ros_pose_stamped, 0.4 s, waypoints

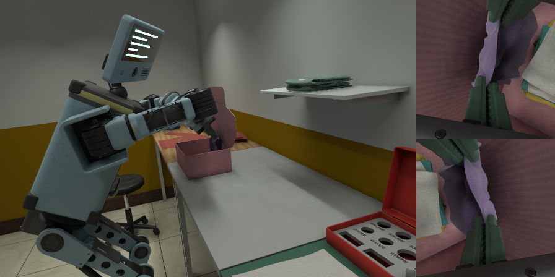R 541 98 169, 57 16 -80, 82 -2 58, 3. L 539 182 169, 59 -15 -79, -80 0 -60, 3. Base. Camera 172 -1108 466, 26 94 -24, 95 -29 -10
right_pose: {position: {x: 0.5407, y: 0.0977, z: 0.1690}, orientation: {x: 0.660, y: 0.684, z: 0.271, w: 0.157}}
right_gripper: {position: 0.0025}
left_pose: {position: {x: 0.5389, y: 0.1815, z: 0.1693}, orientation: {x: -0.652, y: 0.687, z: -0.271, w: 0.171}}
left_gripper: {position: 0.0027}
base: {forward: 0.0000, left: 0.0000, turn_left: 0.000}

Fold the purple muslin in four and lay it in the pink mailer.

right_pose: {position: {x: 0.5097, y: 0.0976, z: 0.1610}, orientation: {x: 0.674, y: 0.692, z: 0.229, w: 0.118}}
right_gripper: {position: 0.0000}
left_pose: {position: {x: 0.5072, y: 0.1820, z: 0.1606}, orientation: {x: -0.667, y: 0.696, z: -0.232, w: 0.131}}
left_gripper: {position: 0.0000}
base: {forward: 0.0000, left: -0.0002, turn_left: 0.000}
